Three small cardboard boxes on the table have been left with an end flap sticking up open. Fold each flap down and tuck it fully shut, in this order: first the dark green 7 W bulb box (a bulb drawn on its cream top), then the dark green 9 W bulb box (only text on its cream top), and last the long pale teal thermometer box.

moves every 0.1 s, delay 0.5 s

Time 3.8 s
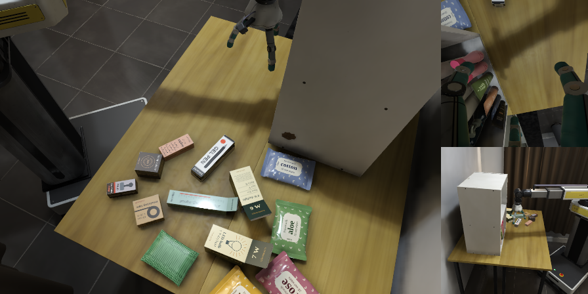C559 R526651423500600500465500594142t500418647i571541647m429541647e502589428

hold
R492500494500508498500
R481500485499519494500
R469499477499531490500
R464498474499539488500
R465497472501543487500
R468496471502544487500
R473495470504543486500
R478494470505543486500
R482493469506543485500
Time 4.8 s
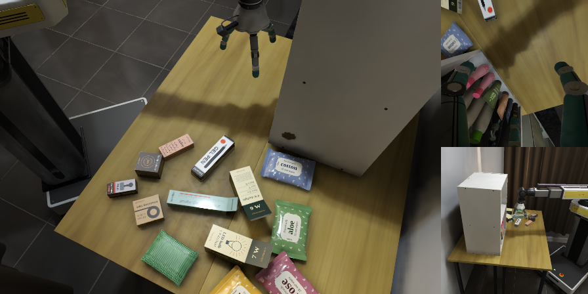C559 R520651418507600499488502599142t500418647i571541647m429541647e492589424

R486492468507542485500
R489491467508542484500
R493490465509541483500
R495489463510541482500
R498489462511540482500
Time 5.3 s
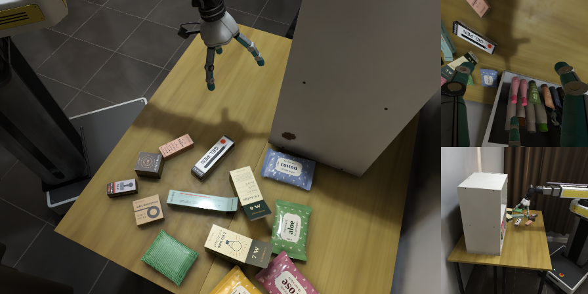C559 R505648401528595490565488575142t500418647i571541647m429541647e466589417

R500488461512540481500
R502487459512539479500
R503485456513538478500
R505485455514537477500
R507484453515536476500
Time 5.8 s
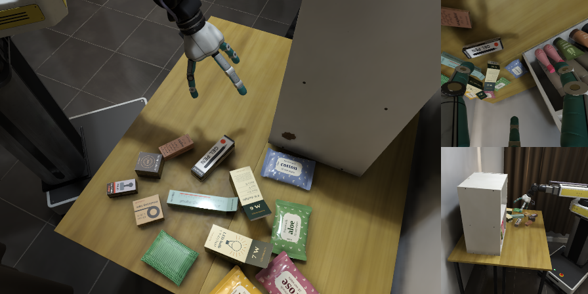C559 R501643383544587479590457510142t500418647i571541647m429541647e453589408

R507483452515535475500
R507482450516534474500
R508481449517533473500
R508480448517532472500
R507479448517530471500
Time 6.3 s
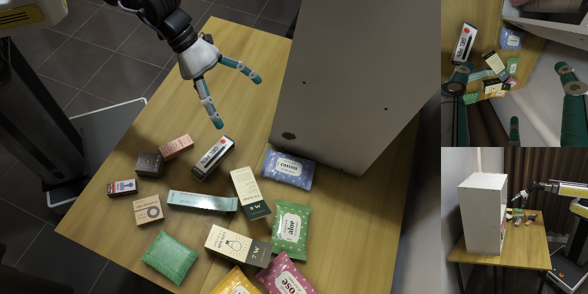C559 R503636361555576465553436445142t500418647i571541647m429541647e449589397

R506479448517528469500
R506478448517527469500
R505478448517525468500
R505477449517523467500
R503476448517522465500
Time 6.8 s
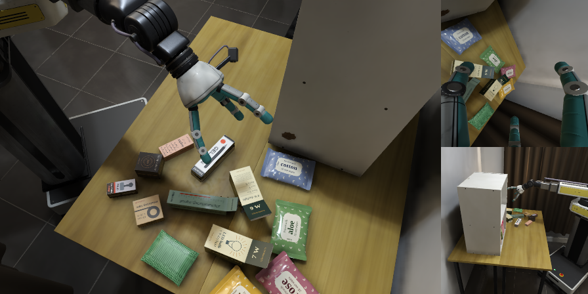C559 R508626334562561451482450415142t500418647i571541647m429541647e450589382

R503475449517521464500
R501477456515517468500
R500482466511512474500
R499488479507507484500
R500494491503503493500
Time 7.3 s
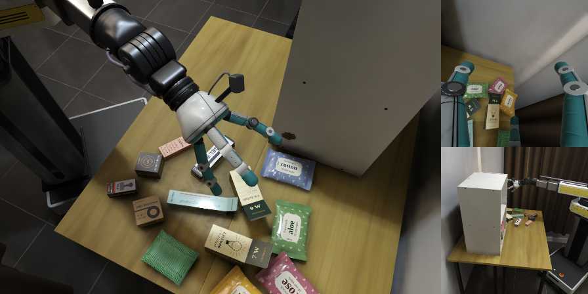C559 R511615307566542438431502428142t500418647i571541647m429541647e453589365

hold
hold
Rm498501499
Rm487508492
Rm486508492
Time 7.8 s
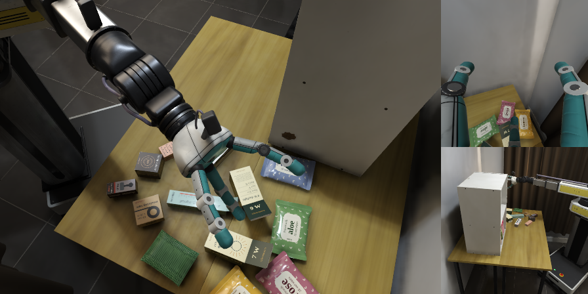C559 R512606289567527431428548450142t500418647i571541647m429541647e454589351

Rm486508491
Rm487508490
Rm489506490
Rm491505492
Rm494503494
hold
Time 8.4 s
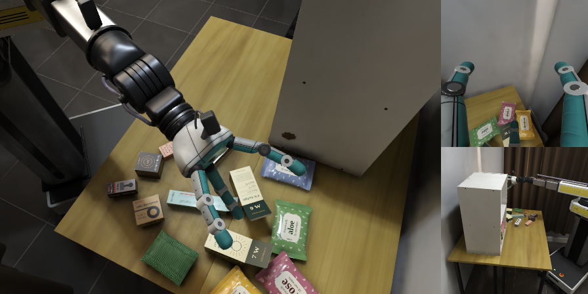C559 R512606289567527430428548450142t500418647i571541647m420547641e454589351

hold
R500501500
R500505500e500506501
R500511500e500512501
R500517500e500518501
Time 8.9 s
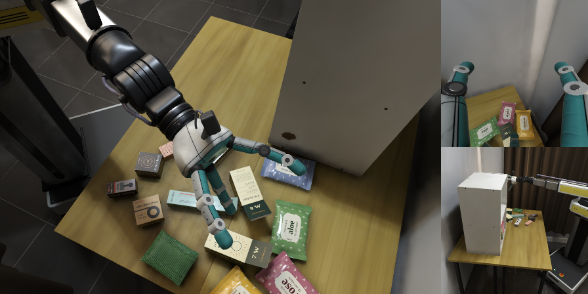C559 R512606289567527430428548450142t500418647i571541647m404556629e454589351

R500521500e500520501
R500526500e501523500
R500530500e501524500
R500529500e501524500
R500526500e500523501
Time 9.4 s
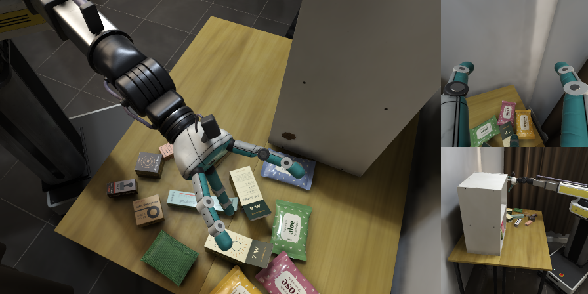C559 R512609289566527430428548450142t500418647i571541647m402556627e454591351

R500526501e500523501
R500526501e500523501
R500526500e500523500
R500525500e500523500
R500527500e500523500
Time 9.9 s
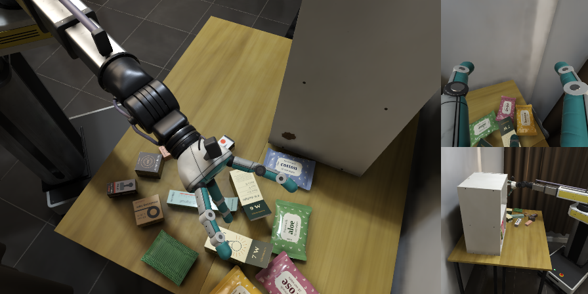C559 R512622289566528431427548450142t500418647i571541647m402556627e455603350

R500527500e500523500
R500526500e500523500
R500525500e500523500
R500526500e500523500
R500527500e500523500
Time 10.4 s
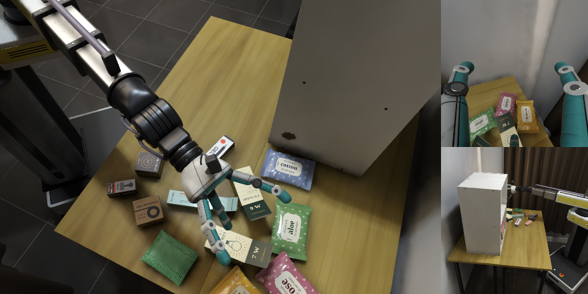C559 R512634290566528431428548450142t500418647i571541647m402556627e455615350

R500526500e500523500
R500526500e500523500
R500524500e500523500
R500521500e500523501
R500515500e499519501
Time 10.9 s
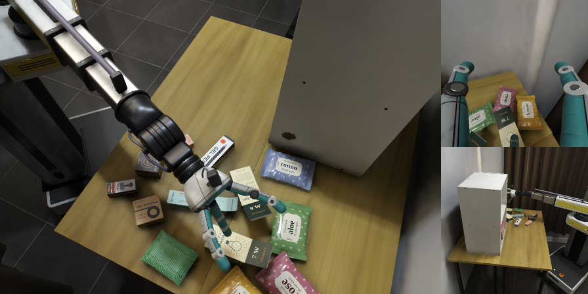C559 R512646290566528431427548450142t500418647i571541647m402556627e455628351

R500509500e500510501
hold
hold
hold
R513501496
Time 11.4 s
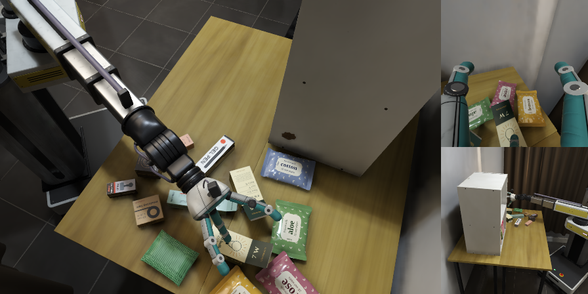C559 R512658290566527430428548450142t500418647i571541647m402556627e454640351

R527502491501500500500
R540505485502500501500
R543508482503500503500
R540517481506500506500
R533526482510500509500
R523531484513500511500
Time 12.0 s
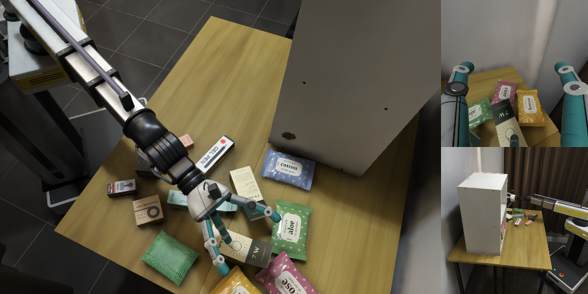C559 R513659289566527430428548450142t500418647i571541647m402556627e456643350

R516533486513500512500
R510532489513500513500
R506531491514500513500
R502530493514500512500
R498528495514500512500
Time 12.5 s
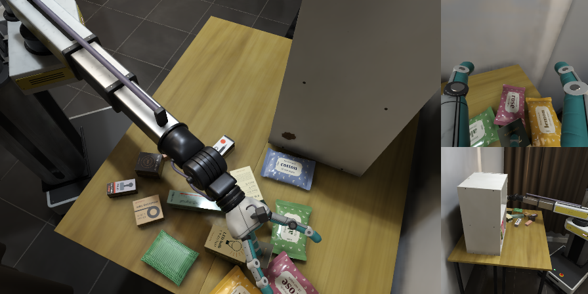C559 R533666281564538433424546454142t500418647i571541647m402556627e476643339

R495527496513500513500
R495523497512500512500
R497515498508500508500
R498506500
hold
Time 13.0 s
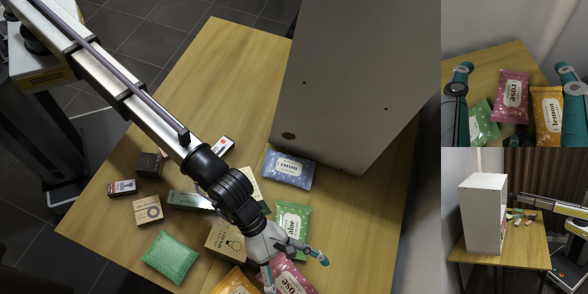C559 R538683276553565445415538464142t500418647i571541647m402556627e488643327

hold
hold
R502492501496500496500
R503484503491500491500
R501477506488500488500
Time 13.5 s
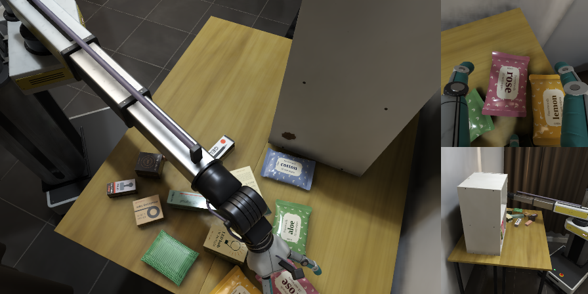C559 R535692275541581457409529469142t500418647i571541647m402556627e493643319

R498473507486500487500
R495471508486500487500
R492469509486500487500
R490468510486500487500
R489466512486500487500
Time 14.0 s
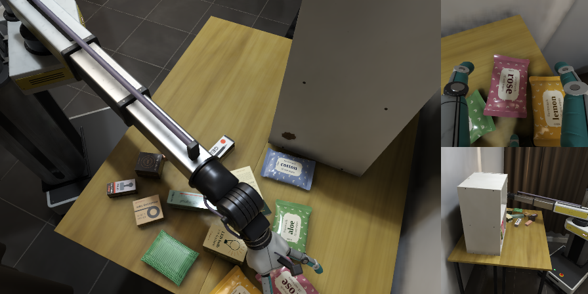C559 R536689275545576453411533468142t500418647i571541647m402556627e491643322

R488465514486500487500
R487465518486500488500
R489473530490498490500
R493482543494496494500
R496492551497496497500
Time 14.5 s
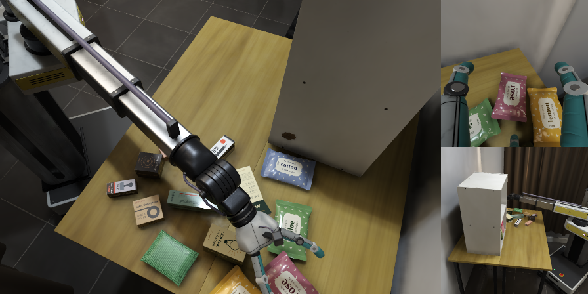C559 R534674279559551438420543459142t500418647i571541647m402556627e480643334

R499497554499496499500
R500500554500495500500
R500502553500495501500
R500502545501496501500
R500502534501497501500
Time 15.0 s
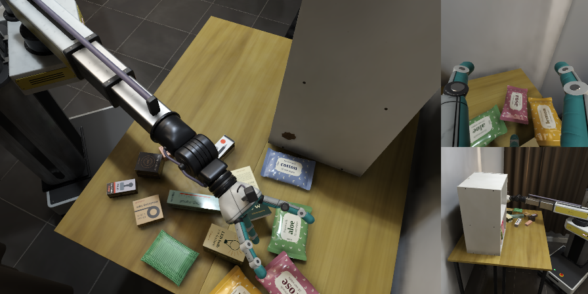C559 R528660292568527432429549448142t500418647i571541647m402556627e469643350

R500501520
R500501510500499500500
R501500503500499500500
hold
hold
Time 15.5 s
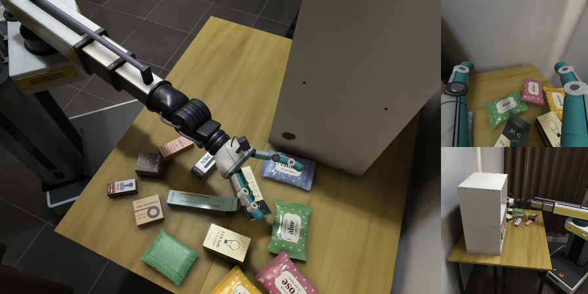C559 R527659318573527437433548443142t500418647i571541647m402556627e463643372

hold
R504502486501500501500
R510505472502500502500
R516514462505500505500
R518522463507500509500
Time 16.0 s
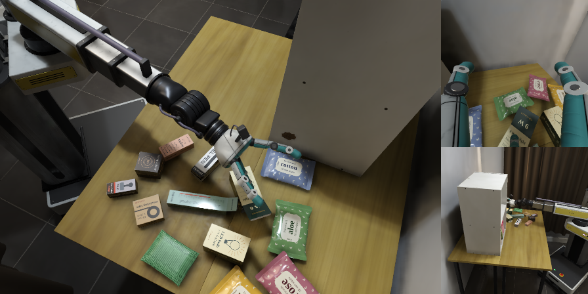C559 R528659324574527439434548442142t500418647i571541647m402556627e463643376

R517529470510500512500
R514533479512500514500
R512534488512500514500
R511533493512500515500
R509532498512500515500
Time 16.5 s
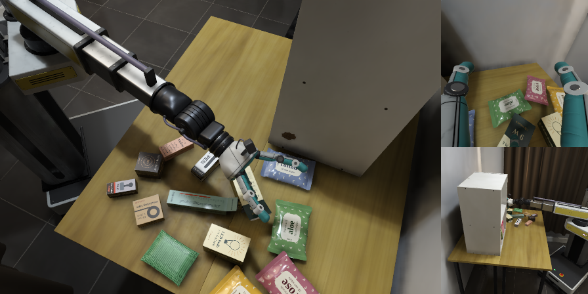C559 R531662315573531440433548443142t500418647i571541647m402556627e467643367

R507529502513500515500
R506527505513501515500
R505524506512501514500
R503516505507500509500
hold
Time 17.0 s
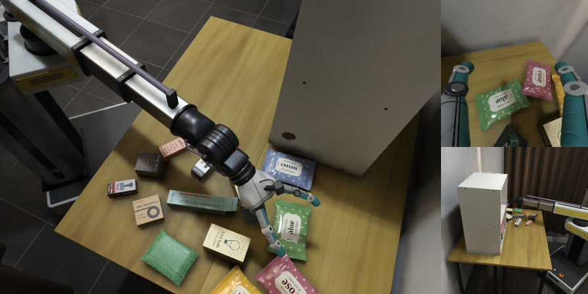C559 R538679305563558448423541451142t500418647i571541647m402556627e481643352

R499501501501500501500
hold
hold
R499492498496500495500
R497484497492500490500
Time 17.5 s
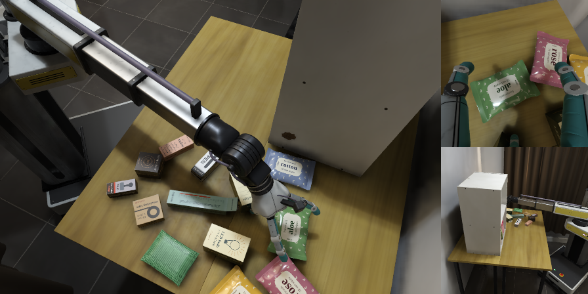C559 R541692307547579461414530459142t500418647i571541647m402556627e493643346

R494477499489500487500
R493475501489500487500
R491473504488500486500
R490471506488500486500
R489469509488500486500
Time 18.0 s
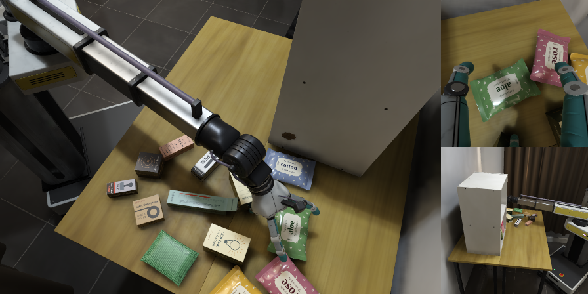C559 R541691307548579461415531458142t500418647i571541647m402556627e492643347

R489467510488500487500
R488466511488500487500
R486467512489500487500
R475475514492500489500
R464484515495501493500
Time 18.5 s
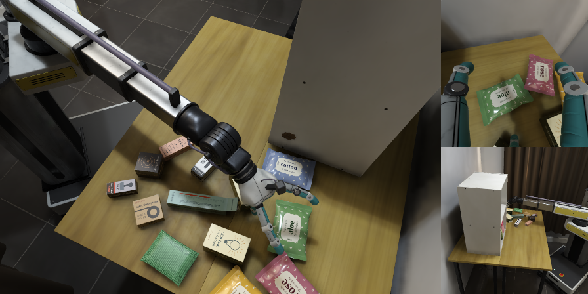C559 R537678307564557448423542452142t500418647i571541647m402556627e479643355

R456495513498503498500
R455504511501503502500
R461507508502503503500
R470507506502502502500
R483505504502501502500
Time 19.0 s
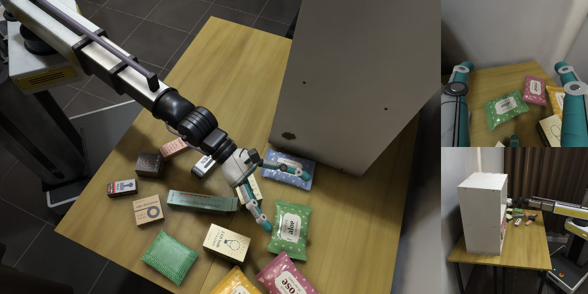C559 R530662313573531439433548444142t500418647i571541647m402556627e466643366

R492503501
hold
R499501500
hold
hold
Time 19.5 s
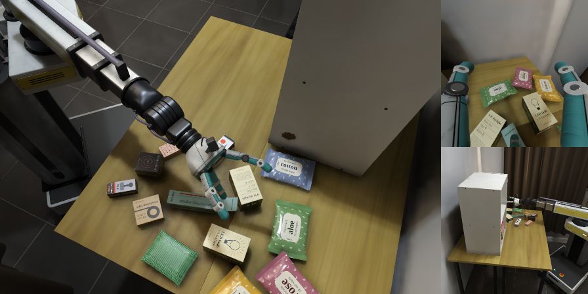C559 R511662318571531436430548446142t500418647i571541647m402556627e448643374

Rt500489494i500500499m504498503
Rt500500499i491495503m512493511
Rt500502501i485491505m513493511
Ri485491504m513492510
Rt500503501i488493502m514492509
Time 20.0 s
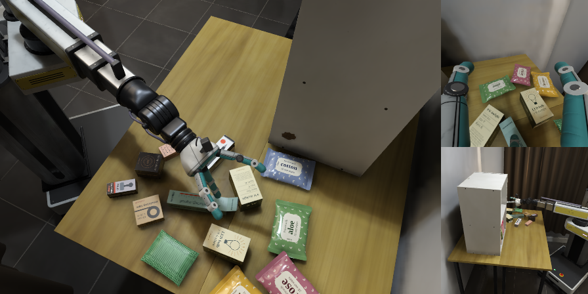C559 R507663318570533437429547447142t500418647i571541647m402556627e446643374

Rt500501500i492495500m514492508
Rt500502500i493496500m515492507
Ri493496499m515492506
Ri494497499m515491505
Ri494497499m515491504
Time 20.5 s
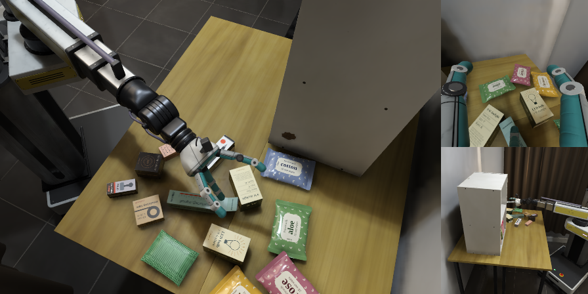C559 R507663318570534437429547447142t500417646i558533651m415549638e446643374

Ri494497498m512493502
Ri495497499m509495501
R500501500501500499500t500501501m504498500
R501507501507499498500i497498499m503498500
R502514503514498497500t500500501m503498500
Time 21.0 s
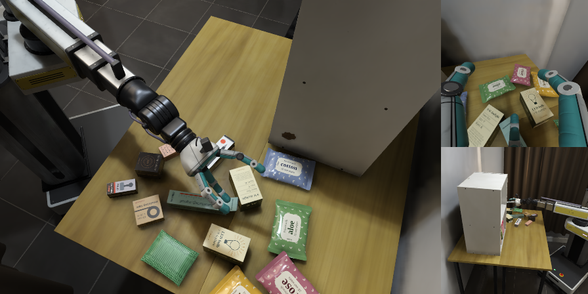C559 R507663318570533437429547447121t500420646i546526650m438536649e447643374

R501520505520497496500t500498500
R500523507524496497500t500497499i498499499m503499500
R497524508526497498500t500496499i498499499
R495524508527498500500t500496499m502499499
R491524509527500502500
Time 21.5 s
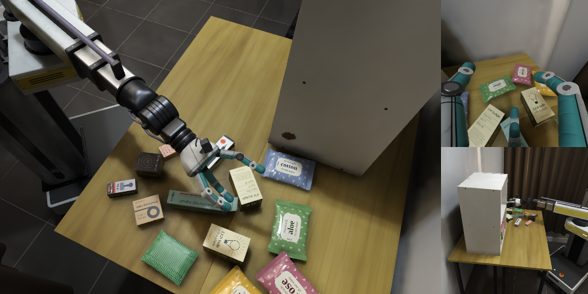C559 R507664319570535438430550449106t500420647i539523649m450529651e446643373

R488523507526501504500m502499499
R485523507525502506500m502498500
R482523506524502508500m503498500
R478524505522503510500m502498500
R476523504518504512500m502499499
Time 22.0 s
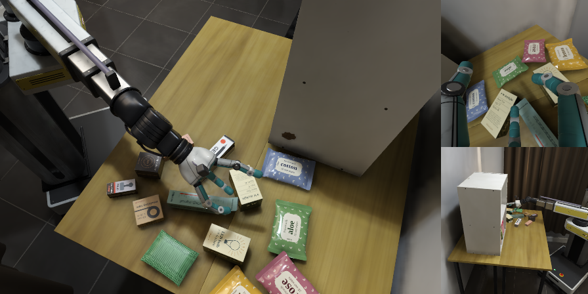C559 R507676323575553460435570471103t500416646i536521647m454527651e444643365

R476523503512503515500
R479522503507501518500m501499499
R485520502504500519500m502499499
R490517502503500519500
R494515501503500519500m502499499
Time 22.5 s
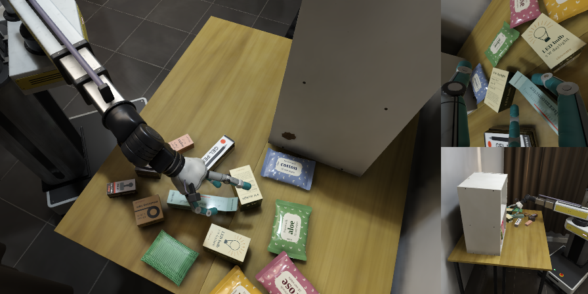C559 R498688327567573485426568503101t500414646i536521647m457525650e442643355

R497513500503500519500m502499499
R501511500503500519500m502499499
R503509499503500518500m502499499
R504506499503500516500t500499499m502499499
R503503499502500512500
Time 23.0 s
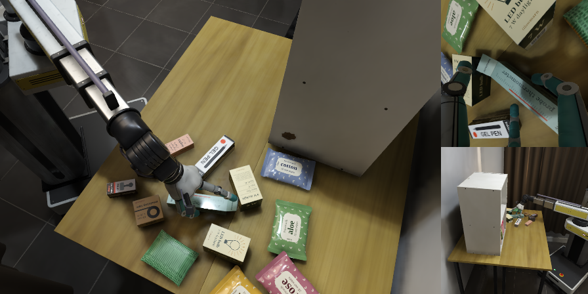C559 R488699328542591494410542513099t500414646i536521647m460523649e447643351

R502500500501500507500
hold
hold
hold
Rt500501500i495497500m505497500
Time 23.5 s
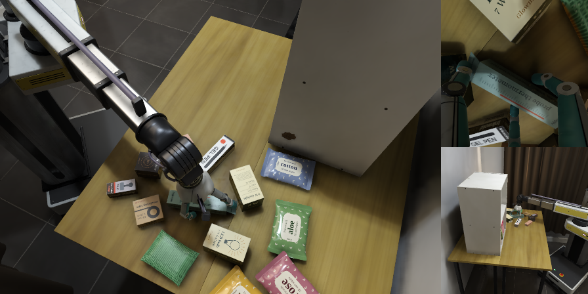C559 R488704328512599498402512515097t500414646i536521647m463521647e463643347

Rt500502500
Rt500502500
Rt500504500i496497500m504497500
Rt500505501i496497500m504497500
Rt500506501i495497500m504498500
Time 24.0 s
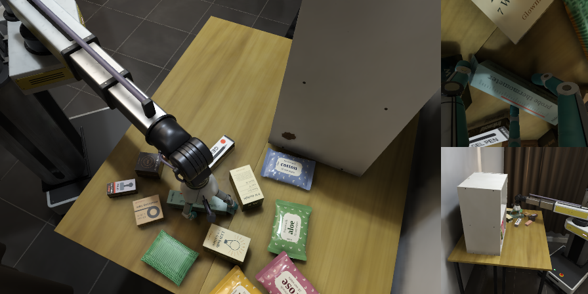C559 R488704328506600499401506515097t500413645i536521647m464521647e467643346

Rt500507502i495498500m505498500
Rt500507501i495498500m505498500
Rt500506501i496498500m504498500
Rt500506500i494497499m505497499
Rt500506500i493497498m506497498
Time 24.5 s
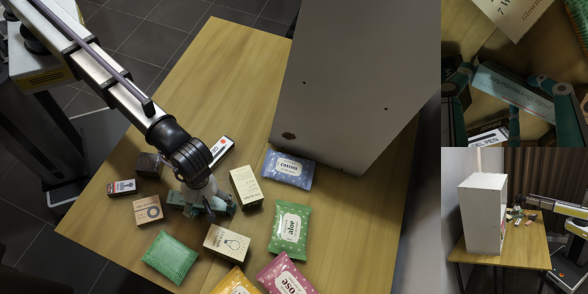C559 R488704328506600499401506515082t500419645i529516647m471516647e467643346

Rt500506500i493497498m507497498
Rt500508501i493497498
Rt500509501m507497498
Rt500509502
hold
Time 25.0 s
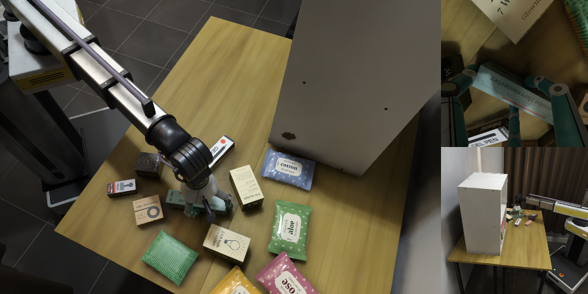C559 R488704328506600499401506515072t500427647i526515647m474515647e467643346

hold
Rt500495499i505503500m495503500
Rt500497500
Rt500497500
Rt500498501i505503500m495503500
